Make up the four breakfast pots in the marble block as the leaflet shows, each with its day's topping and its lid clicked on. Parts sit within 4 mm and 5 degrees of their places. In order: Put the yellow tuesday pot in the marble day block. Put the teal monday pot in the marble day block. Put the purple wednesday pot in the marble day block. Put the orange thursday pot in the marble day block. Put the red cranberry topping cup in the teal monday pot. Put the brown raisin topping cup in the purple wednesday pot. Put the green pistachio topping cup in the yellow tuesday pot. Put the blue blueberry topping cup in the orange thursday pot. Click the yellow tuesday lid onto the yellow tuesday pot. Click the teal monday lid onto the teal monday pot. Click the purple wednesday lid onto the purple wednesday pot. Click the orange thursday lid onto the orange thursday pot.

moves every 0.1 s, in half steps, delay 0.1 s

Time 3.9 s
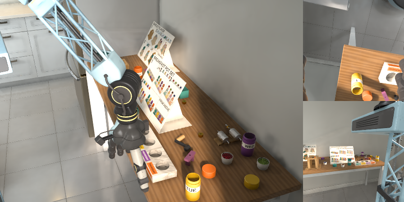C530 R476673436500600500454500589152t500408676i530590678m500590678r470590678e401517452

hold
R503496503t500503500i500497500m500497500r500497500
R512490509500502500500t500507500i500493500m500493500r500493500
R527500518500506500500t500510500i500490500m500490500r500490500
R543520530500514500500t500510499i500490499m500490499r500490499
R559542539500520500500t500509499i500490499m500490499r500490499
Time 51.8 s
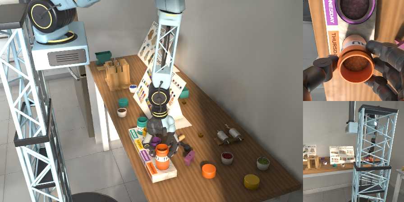C530 R500717509501600501596498527052t500465676i530528677m500540679r470525676e506531510

R500526500r500501500
R500520500
R500510502
hold
hold
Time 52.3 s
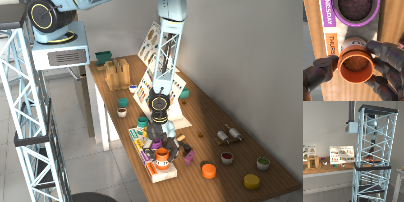C530 R500722509501600501596498527052t500465676i530528677m500540679r470526676e509537510

Rr500499500
R500500500t500510498i500498499m500487498
Rt500503500i500499500m500495500
R500500500500502500500t500499500i500501500m500501500r500501500
hold
Rt500499500i500501500m500501500r500502500
Ri500501500r500502500
Rt500497500i500504500m500503500r500504500
Rt500492499i500511500m500506499r500510500
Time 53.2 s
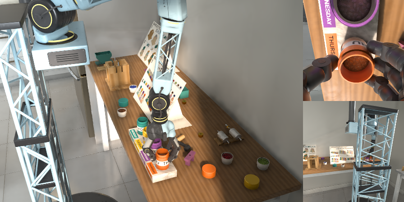C530 R500722509501600501597498526056t500463676i530529677m500543679r470528676e509537510

Rt500489499i500516500m500509499r500514501
Rt500491500i500513501r500513502
Ri500507501m500503500r500509501
Rm500499500
Rt500499500m500498500
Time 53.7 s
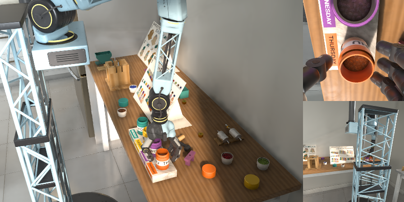C530 R500722509501600501597498526075t500453676i530545678m500551678r470544678e509537510

R500490500t500502500i500498500m500497500r500499500
R500470500t500502500m500495500
R508454502m500495500
R518446503m500499500
R542448509m500497500
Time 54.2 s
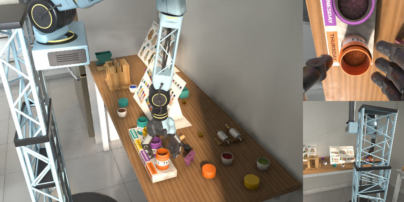C530 R501716509502600501597498526069t500454676i530544678m500546678r470544678e506532511

R572456514m500498500
R593472517500500502500
R601488519
R603508521
R601528521
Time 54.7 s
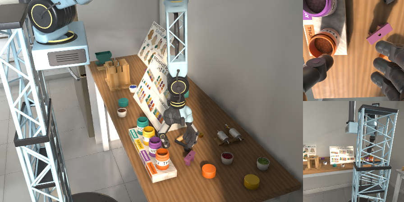C530 R520707513501600501597499526067t500454676i530544678m500544678r470544678e504523514

R597542521
R595546519
R595544519
R597540519500500500500
R597534519
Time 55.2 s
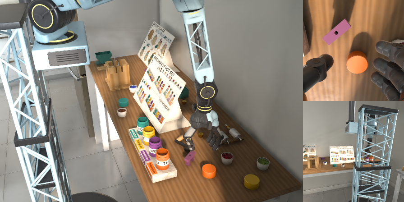C530 R547717518500600501597500526067t500454676i530544678m500544678r470544678e511538518

R593532519
R581530517
R565528514
R546526508498498498500
R528526505
